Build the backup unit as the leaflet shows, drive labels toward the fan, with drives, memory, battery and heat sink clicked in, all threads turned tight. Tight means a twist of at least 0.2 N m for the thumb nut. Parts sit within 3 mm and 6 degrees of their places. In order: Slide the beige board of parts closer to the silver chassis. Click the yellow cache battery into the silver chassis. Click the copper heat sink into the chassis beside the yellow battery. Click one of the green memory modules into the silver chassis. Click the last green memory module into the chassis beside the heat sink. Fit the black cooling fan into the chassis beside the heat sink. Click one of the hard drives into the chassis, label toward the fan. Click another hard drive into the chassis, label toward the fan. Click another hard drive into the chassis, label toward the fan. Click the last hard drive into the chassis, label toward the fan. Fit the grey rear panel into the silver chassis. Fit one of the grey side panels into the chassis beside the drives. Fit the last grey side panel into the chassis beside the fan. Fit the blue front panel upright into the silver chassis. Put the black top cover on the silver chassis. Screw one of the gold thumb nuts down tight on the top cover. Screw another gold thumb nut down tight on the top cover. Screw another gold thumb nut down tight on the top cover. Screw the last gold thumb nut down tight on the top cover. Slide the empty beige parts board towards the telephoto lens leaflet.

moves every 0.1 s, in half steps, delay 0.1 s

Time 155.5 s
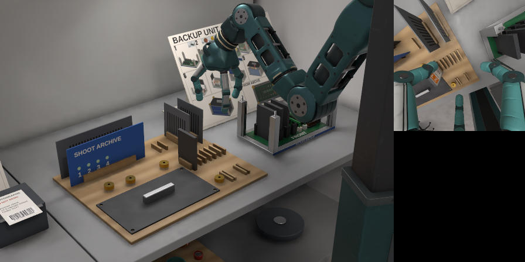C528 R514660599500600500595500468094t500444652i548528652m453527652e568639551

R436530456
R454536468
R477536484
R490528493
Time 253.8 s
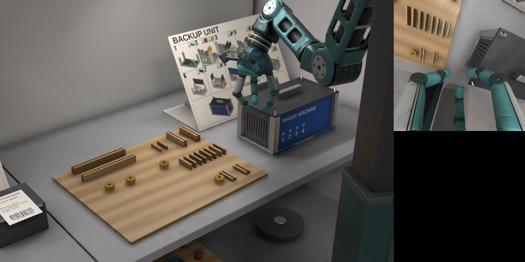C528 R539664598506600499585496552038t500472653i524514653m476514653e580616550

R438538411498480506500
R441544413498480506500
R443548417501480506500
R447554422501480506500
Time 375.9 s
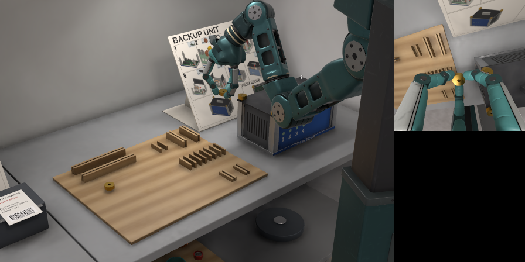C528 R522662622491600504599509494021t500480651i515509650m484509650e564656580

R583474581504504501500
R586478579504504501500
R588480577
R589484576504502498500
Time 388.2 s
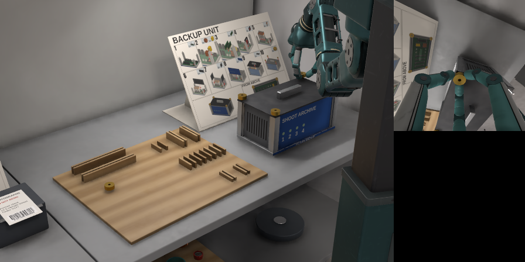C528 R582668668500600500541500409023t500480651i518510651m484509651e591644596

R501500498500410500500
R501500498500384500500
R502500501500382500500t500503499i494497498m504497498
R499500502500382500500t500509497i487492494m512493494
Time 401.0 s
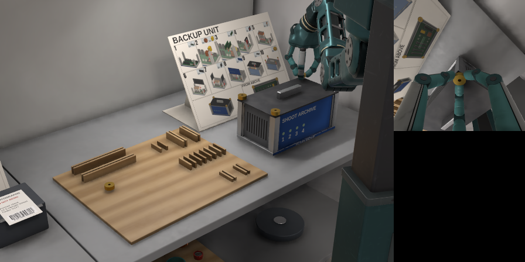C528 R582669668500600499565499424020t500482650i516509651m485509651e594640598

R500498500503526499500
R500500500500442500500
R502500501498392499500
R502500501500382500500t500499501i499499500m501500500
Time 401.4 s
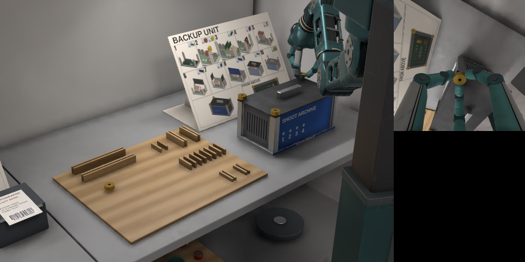C528 R582669668500600500563500422024t500480651i519511651m483510651e592643596

R500500500500380500500t500505498i491495496m509495496
R500500500501396503500t500512495i484491492m517490491
R500498500501474503500t500514493i481489489m519489489
R499498502500560500500t500512495
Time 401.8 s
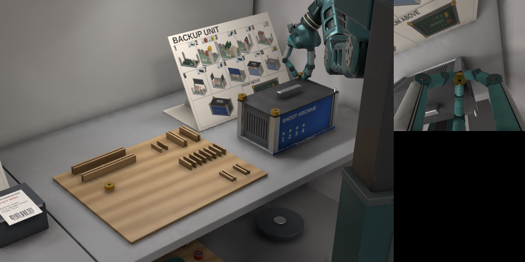C528 R582669668500600500598500482020t500482650i516509651m485509651e596631602

R497498501500608500500t500512494i483490490
R498498499500618500500t500507497i489494495m511494494
R498498499500620500500t500502499i496498498m504498498
R499498502501604498500t500499500i501500500m499500500
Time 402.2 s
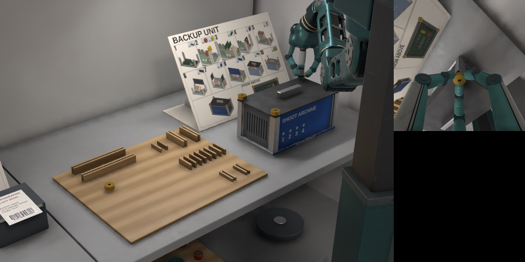C528 R582669668500600499557499418021t500481651i517510651m485509651e592643597

R500498500501528498500
R500500500501442498500
R503500499500392500500
R502500501500380500500t500498501i499500500
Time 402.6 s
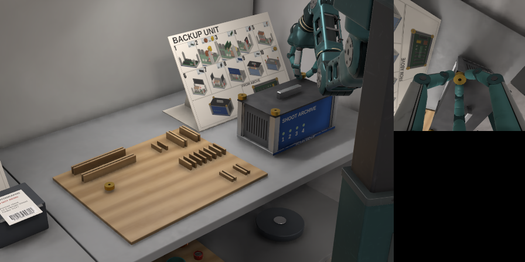C528 R582669668501600500563499423024t500480651i518511651m483510651e592643596

R500500500499380502500t500505498i491495496m508495496
R498500499499396502500t500511495i484491492m516491492
R500498500501474503500t500514493i481489489m519489489
R499498502500560500500t500512495
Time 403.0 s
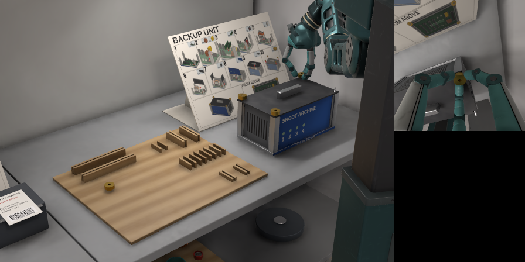C528 R582669668500600500598500482020t500482650i516509651m485509650e596631602

R500498500500608500500i483490490
R498498499500618500500t500509496i487493493m514492493
R498500499500620500500t500503499i495497498m505497498
R498498499501604498500t500500499i501500500m499500500
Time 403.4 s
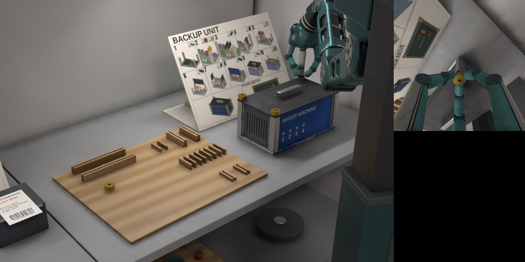C528 R582669668500600499565500424020t500482651i516509651m485509651e594641598

R498498499501526498500t500499500
R500500500501442498500t500500499
R502502501500392500500
R502500501500382500500t500499501i499499500
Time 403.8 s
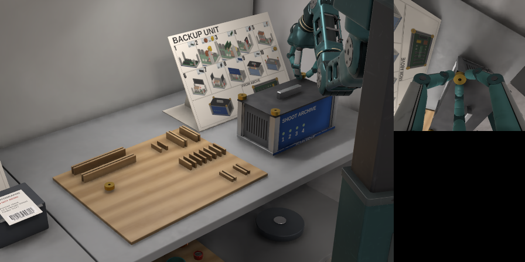C528 R582669668501600500571499429024t500480650i518511651m483510651e593641598

R502500501499380502500t500505499i491495496m509495496
R500500500499396502500t500511495i484491491m517490491
R500498500501474503500t500514493i481489489m519489489
R500498500500560500500t500512494i483490490
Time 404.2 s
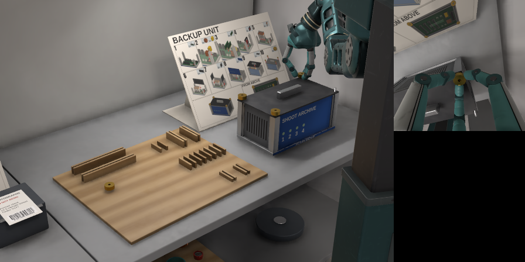C528 R582669668501600500599499486020t500482650i516509650m484509651e596631602

R498498499500608500500
R498498499500618500500t500509496i487493494m514492493
R498498499500618500500t500503499i495497498m505497498
R498498499500612500500t500499500i501500500m499500500
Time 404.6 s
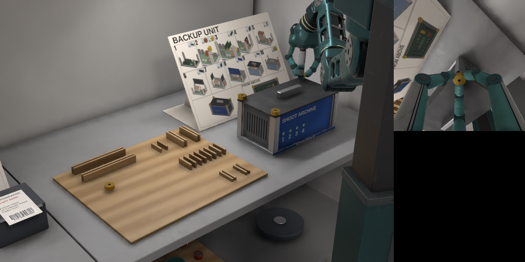C528 R582669668500600499557499418021t500481650i516509651m484509651e592643597

R498498499503574499500
hold
R500500500
Ri498499499
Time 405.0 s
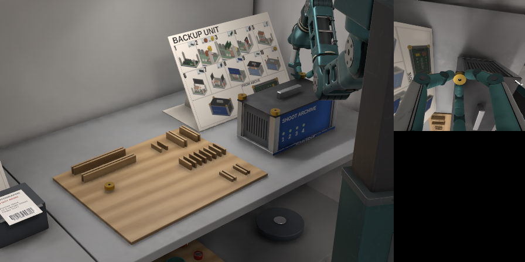C528 R582668668500600501527501404024t500480651i518511651m483510651e589645595

R500500500498492499500
R498500499498454499500t500501500i497498499
R500500500498412499500t500502499m502499499
R502500501499386502500
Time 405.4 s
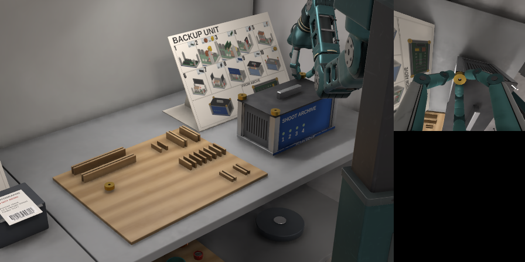C528 R582668668501600500546499411024t500480651i518511651m483510651e590644596

R500500500499380502500t500497502i501501501m497502502
R500500500501382503500t500502500i494497498m505497498
R500500500501396503500t500509496i487492493m513492493
R500500500501474503500t500515493i480489489m519489489
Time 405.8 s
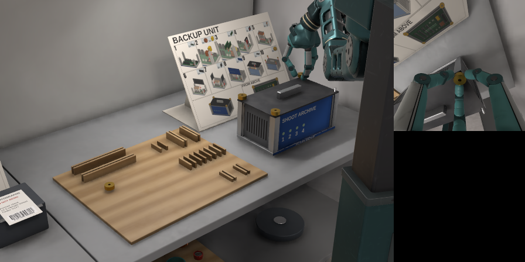C528 R582669668500600500597499474023t500480651i518510651m484509651e595634601

R499498502500560500500
R497498501501608498500t500509496i486492493m514492493
R497498501501620498500t500508496i489493494m511493494
R500498500502620501500t500503499i496498498m504498498
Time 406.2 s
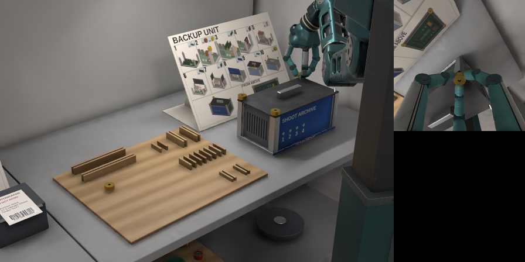C528 R582669668500600499573499432020t500482650i516509651m485509650e593641598

R500498500502604501500t500499500i500500499m499500500
R500498500501526498500i500500499
R500500500501442498500
R502500501500392500500i499499500
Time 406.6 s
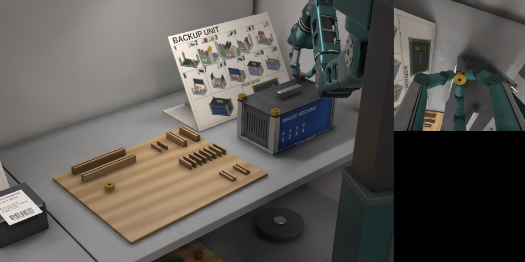C528 R582669668500600500547500412024t500480651i518511651m484509651e591644596

R502500501500382500500t500499501i500500501m500500501
R500498500500380500500t500505499i492495497m508495497
R498500499499396502500t500512495i484491491m516491491
R499498502501474503500t500514493i481489489m519489489
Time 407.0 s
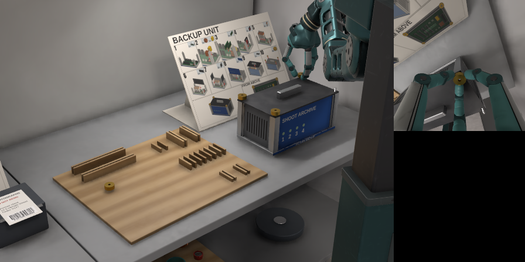C528 R582669668501600500598499482021t500481651i517510651m484509651e596631602

R499498502502560501500
R500498500500608500500t500512494i483490490
R498498499500620500500t500509496i487493494m513492493
R500498500500620500500t500503499i496497498m504497498
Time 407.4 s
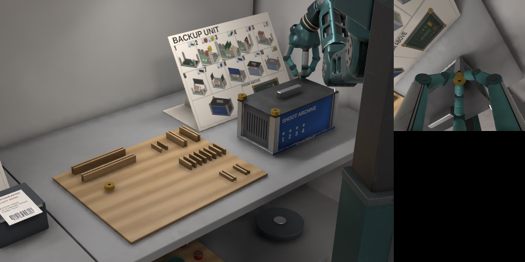C528 R582669668500600499579499439020t500482651i516509650m485509651e595638599

R500498500503604499500t500499500i501500500m499500500
R500498500501526498500m499501500
R498500499501440498500
R500500500500392500500
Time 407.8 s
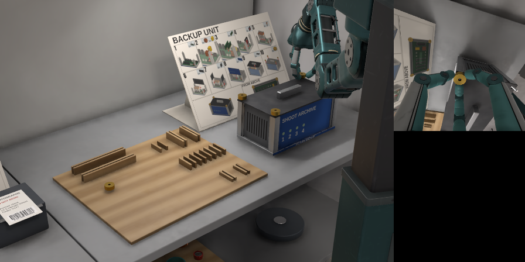C528 R582668668500600500547500412024t500480651i518511651m483510651e591644596

R502500501500382500500t500499501i499499500
R502500501500382500500t500506498i491495496m509495496
R500500500499396502500t500512495i484491492m517490491
R499498502501474503500t500514493i481489489m519489489
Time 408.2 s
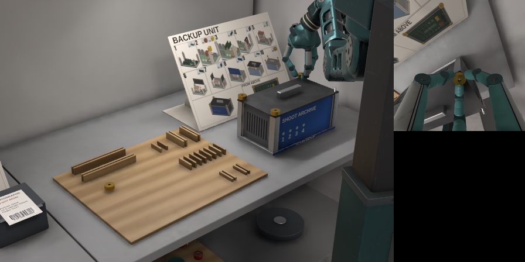C528 R582669668501600500597499474022t500481651i517510651m484509651e595635601

R499498502500560500500i482490490
R498498499500608500500
R498498499500618500500t500510496i487493494m514492493
R498498499502620501500t500503499i495497498m505497498
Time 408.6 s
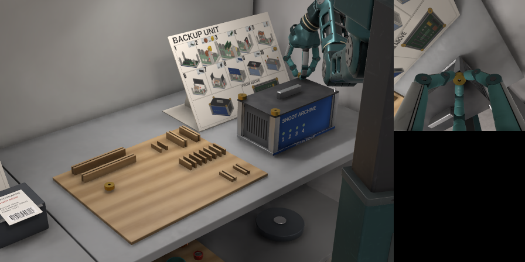C528 R582669668500600499573499432020t500482651i516509651m485509651e594640598

R497498501503606499500t500499500i500500499m499500500
R498498499501528498500i501500500m499501500
R500500500501440498500
R502500501500392500500
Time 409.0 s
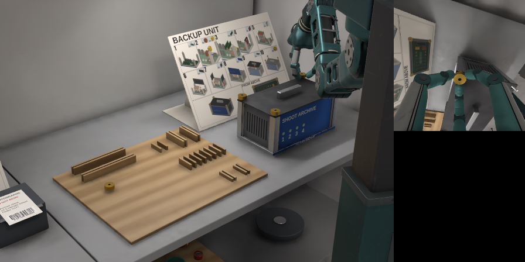C528 R582669668500600500547500412024t500480651i519511651m484509651e590644596

R502500501500382500500t500497501i502501501m500500501
R502500501500382500500t500503499i495497498m505497498
R500500500502396501500t500509496i487492493m513492493
R499498502501474503500t500516493i480489489m519489489
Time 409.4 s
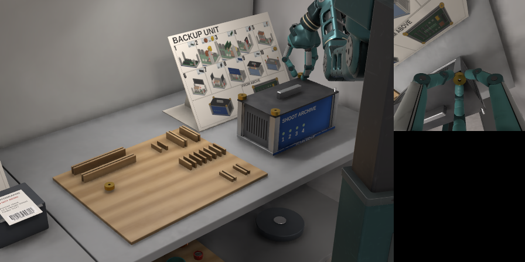C528 R582669668501600500598499482022t500481651i518510651m484509651e596631602

R499498502500560500500t500513494
R499498502500608500500
R498498499500618500500t500509496i487493493m514492493
R498498499500620500500t500503499i495497498m505497498
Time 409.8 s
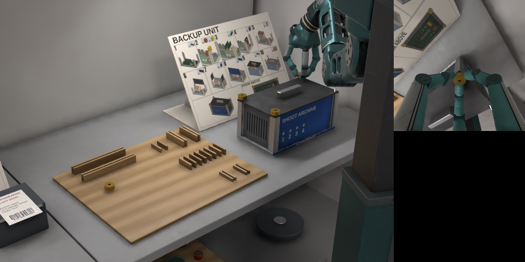C528 R582669668500600499580500439020t500482651i516509651m485509651e595638599

R500498500501604498500t500499500i501500500m499500500
R500498500503526499500m499501500
R498500499501440498500
R501500498500392500500
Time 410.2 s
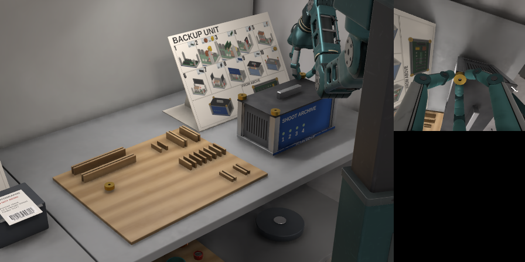C528 R582669668500600500547500412024t500480651i519511651m483510651e591644596

R502500501500382500500t500499501i499499500m501499500
R502500501499382502500t500506498i491495496m509495496
R500500500499396502500t500513495i484490492m517490491
R500498500499474502500t500514493i481489489m519489488
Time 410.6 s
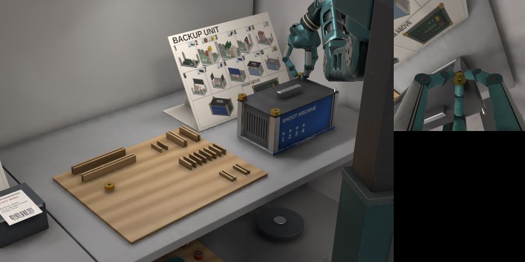C528 R582669668500600500598500482021t500481651i517510651m485509651e596631602

R499498502500560500500m518490490
R497498501501608498500t500510495i486492492m515492492
R498498499503618499500t500505498i492495496m509495496
R498498499502618501500t500502500i497498499m503498499
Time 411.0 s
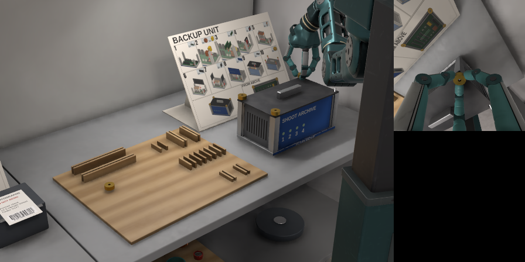C528 R582669668500600499573499431020t500482651i516509651m485509651e593641598

R500498500502612501500t500499500i501500500m499500500
R499498502501574498500
R499500502501530498500m500500499
R500500500
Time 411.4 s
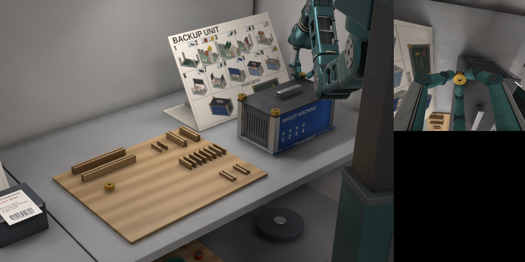C528 R582669669500600500528500404024t500480651i518511651m483510651e590645595

hold
R500500500498492499500
R498500499498454499500
R501500498500410500500
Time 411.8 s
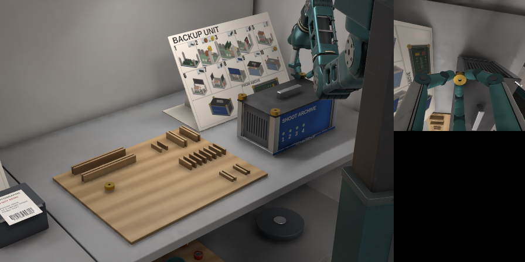C528 R582669669500600500532500405024t500480651i518511651m483510651e589645595

R503500499500386500500i498499499
R502500501500382500500t500497502i502501501m499500502
R499500502499382502500t500501500i498499500m501499500
R500498500501396503500t500508497i490494496m510494496
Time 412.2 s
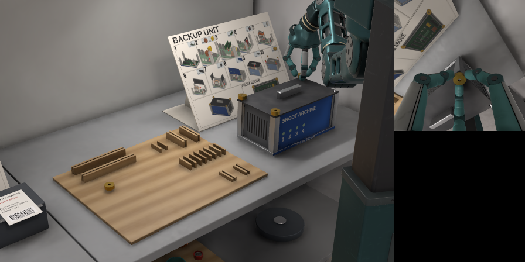C528 R582669668501600500589499455026t500479652i519511651m482510652e594638599

R500498500501474503500t500516493i481489490m518489489
R500500500500560500500t500514493i480489489m519489488
R500500500500610500500t500508497i488493494m512493494
R500498500500618500500t500506498i491495496m509495496
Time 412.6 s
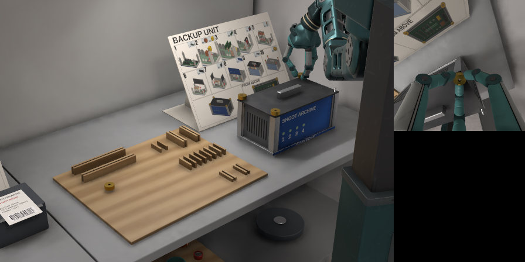C528 R582669668500600499585499448020t500482651i516509651m485509651e595638599

R500498500500620500500t500502499i497498499m503498499
R498500499501604498500t500500499i501500500m499500500
R498500499503526499500t500499500
R498500499500440500500i501500500m499500500
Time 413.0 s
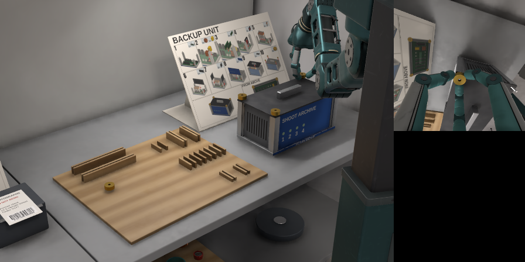C528 R582669669500600500537500407023t500481651i518510652m483510652e591644596

R503500499498392499500i500500499m499500500
R502500501500382500500t500497501i501501501m500500501
R500500500501382503500t500504499i494496498m506497498
R498498499501396503500t500511496i486492494m514492493
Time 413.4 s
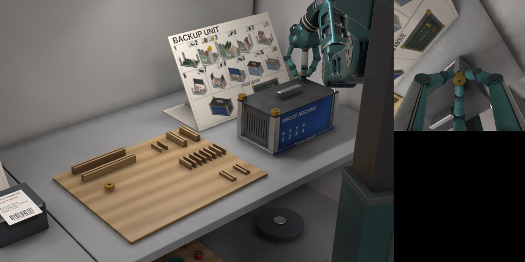C528 R582669668501600500594499465025t500479652i518511652m483510652e595635601

R500498500499474502500t500516492i479488488m520488488
R499498502500558500500t500514493
R499498502500608500500i482489489m518490489
R500498500500620500500t500510496i487492493m514492493
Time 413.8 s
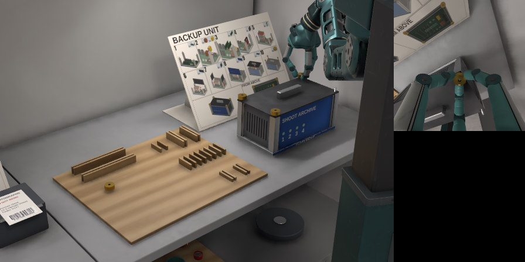C528 R582669668500600500590499457020t500482651i516509651m485509651e596634601

R500498500500620500500t500503499i495497498m505497498
R498498499503604499500t500499500i501500500m499500500
R498498499503526499500t500499500i501501500
R498500499500440500500t500499500i501501500m499501500
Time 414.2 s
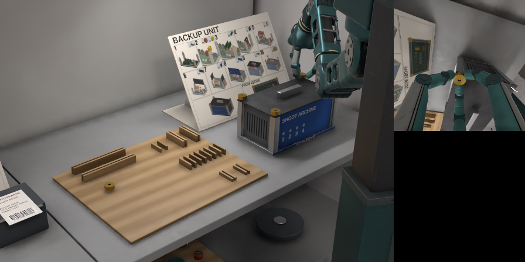C528 R582669669500600500537500407023t500480652i518510652m483510652e591644596

R502500501498392499500i500500499
R502500501500380500500t500501500i497498499m502499499
R500500500499380502500t500507497i489494495m510494495
R498500499499396502500t500514494i482490491m518489490
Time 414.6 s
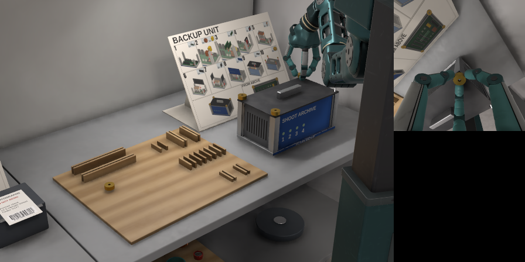C528 R582669669501600500589499455024t500480652i518510651m483510652e594638599

R500498500501474503500t500515493i481489489m520488488
R500498500502558501500m519489489
R498498499500608500500
R498498499500620500500t500510495i486492493m515492492
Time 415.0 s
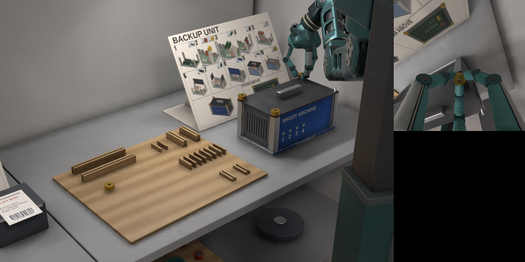C528 R582669668500600500585499448020t500482651i516509651m485509651e595638599

R498498499500620500500t500503499i495497498m505497498
R498498499500604500500t500499500i501500500m499500500
R498498499500526500500t500499500m499501500
R498500499501440498500t500499499i501500499m499501499
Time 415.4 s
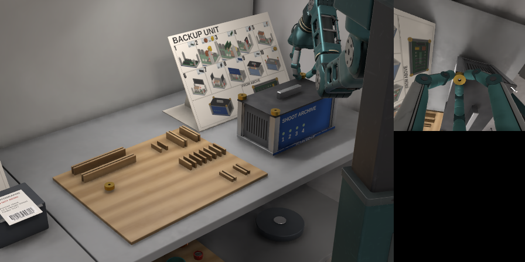C528 R582669668499600499537500407023t500480652i518510652m483510652e591644596

R502500501501392498500m499501500
R502500501500382500500t500498501i502501501m500500501
R502500501499382502500t500504499i494497498m505497498
R500500500499396502500t500510496i486492494m514492493
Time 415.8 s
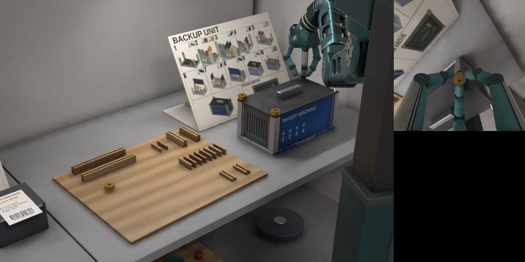C528 R582669668501600500589499455026t500479652i519511652m482510652e594638599

R500498500502474501500t500516493i480488489m520489489
R500498500502560501500
R498498499500608500500t500511495i486492492m515491491
R498498499500618500500t500506498i491495496m509495496
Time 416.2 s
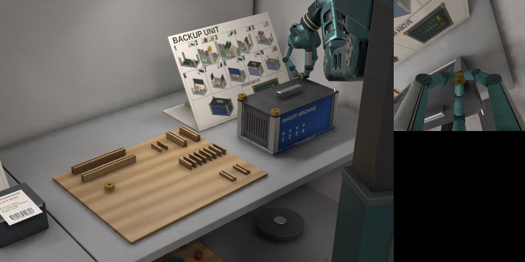C528 R582669668500600500585500448020t500482651i516509651m485509651e595638599

R498498499500620500500t500502499i497498499m503498499
R500498500503606499500t500500499i501500500m499500500
R500500500501526498500t500499500m499501500
R498500499501440498500i500500499
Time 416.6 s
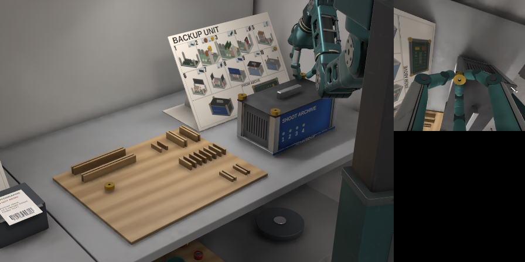C528 R582669669500600500537500407023t500480651i518510652m483510652e591644596

R500500500500392500500
R502500501500382500500t500497501i502501501m500500501
R502500501500382500500t500504499i494497498m505497498
R499498502499398502500t500510496i486492494m514492493
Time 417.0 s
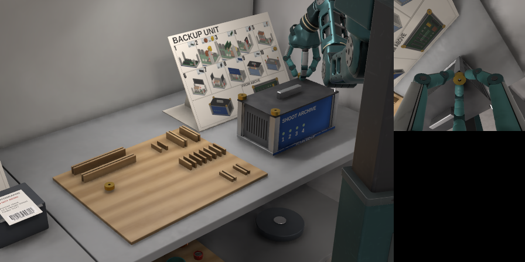C528 R582669668501600500590499456026t500479652i519511652m483510652e594638599

R499498502499474502500t500516493i480488489m520488488
R499498502500558500500
R500498500503608499500
R500498500502620501500t500510495i487492493m514492492
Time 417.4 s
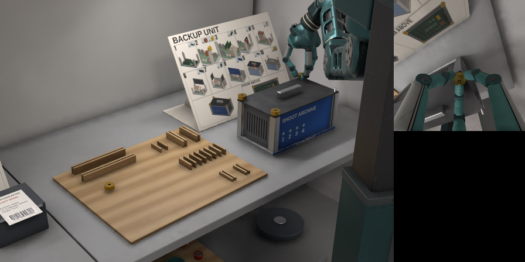C528 R582669668501600499590499457020t500482651i516509651m485509651e596634601

R500498500502620501500t500503499i495497498m505497498
R498498499500610500500t500499500i501500500m499500500
R498498499501572498500t500499500m499501500
R499500502501530498500t500499500i501501500m499501500
